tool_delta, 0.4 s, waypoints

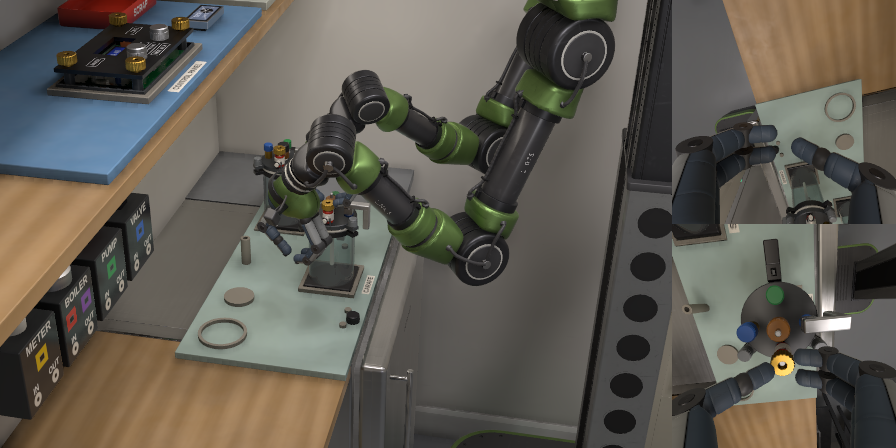R -10 905 1700, 1 100 0, 98 -1 -22, 18, tips 0 -18 128, 12 18 131, -12 18 131. L -66 870 1440, 0 100 0, -86 -1 52, 13, tips 0 16 129, 12 -15 131, -12 -15 130. Base. Camera 1117, 0 49 87, 100 0 0

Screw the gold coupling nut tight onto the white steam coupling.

R500498503501500439503t500498501i500500500m500500500 L500500500500500501501t500499499i500501500m500500500 B500500500
